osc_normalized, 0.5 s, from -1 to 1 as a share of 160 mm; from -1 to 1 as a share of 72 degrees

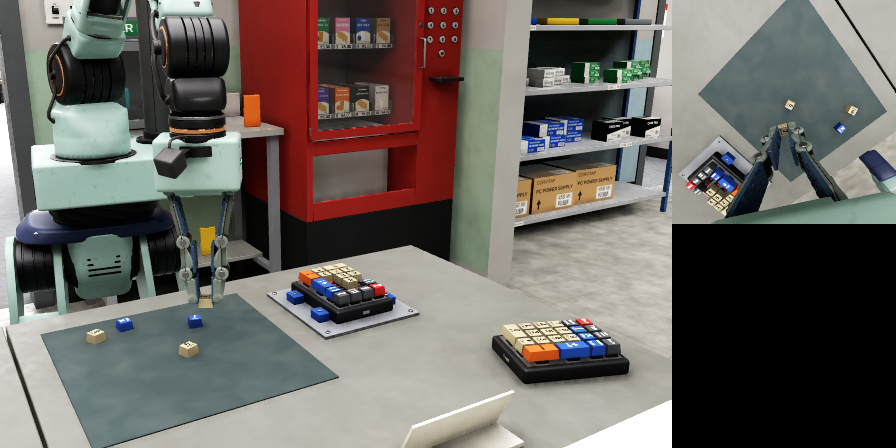R 560 77 76, 0 0 -100, -32 -95 0, 15. Camera 1341 -91 385, -88 38 -28, 40 92 0

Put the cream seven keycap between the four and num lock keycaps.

[-0.105, 0.602, -0.001, -0.001, 0.002, 0.674, 0.85]
